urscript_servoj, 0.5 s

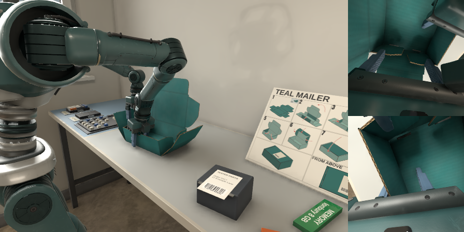R joints 86 8 -126 87 91 -39 -10, 410 36 17, 0 26 -97, 100 -2 0, 49. L joints 88 28 -113 90 91 -67 -22, 468 122 87, -3 -1 -100, -99 -11 3, 100. Torso joints 475. Base. Camera -92 -775 422, 63 72 -29, 75 -66 -2
servoj([1.4945, 0.1311, -2.1937, 1.5130, 1.5809, -0.6753, -0.1694]) # right
rq_move(141) # right
servoj([1.5399, 0.4877, -1.9660, 1.5631, 1.5803, -1.1690, -0.3858]) # left
rq_move(23) # left
set_torso([0.475])
set_base([0.000, 0.000, 0.0000])

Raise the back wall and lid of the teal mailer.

servoj([1.4612, 0.1284, -2.1821, 1.4659, 1.6289, -0.6894, -0.2392]) # right
rq_move(139) # right
servoj([1.5240, 0.5001, -1.9829, 1.5993, 1.5305, -1.1347, -0.3449]) # left
rq_move(47) # left
set_torso([0.473])
